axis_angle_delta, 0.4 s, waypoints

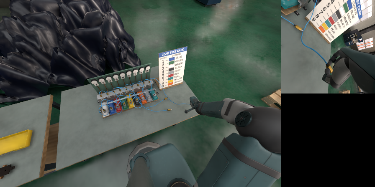R 475 384 909, 29 -12 -95, 41 91 1, 3, tips 16 34 106, 19 58 106, 7 45 63. Base. Head 70 60. Camera -38 236 1643, 17 47 -87, 94 -34 0

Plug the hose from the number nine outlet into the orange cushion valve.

position: -5.1 2.7 3.5; rotation: 0.76 0.32 -0.56 18.0; gripper: 0.0; thumb: 0.0 1.0 -0.4; index: 0.2 -1.1 -0.7; middle: 0.0 -0.1 0.0
base: 0.0 0.0 0.0
